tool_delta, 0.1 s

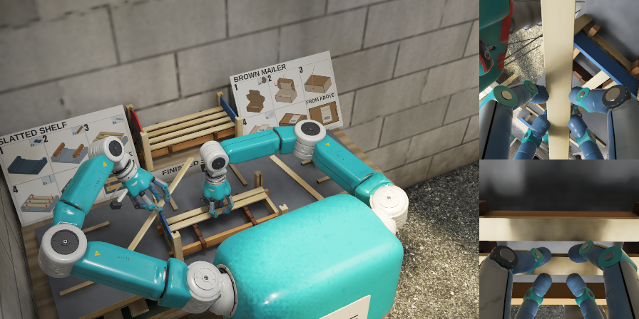R -85 1187 1121, 1 100 -2, 94 -2 -33, 26, tips 0 -19 122, 21 0 123, 0 20 123, -19 0 123. L -235 1035 1002, 53 84 -4, -82 51 -26, 29, tips 0 21 122, 22 0 121, 0 -21 122, -21 0 122. Base. Camera 1293, -1 66 75, 100 2 0

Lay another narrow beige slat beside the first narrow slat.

R501499501500500500485t500511495i481500491m500481491r519500491 L500500500500500500485t500490496i485500493m500518491r518500492
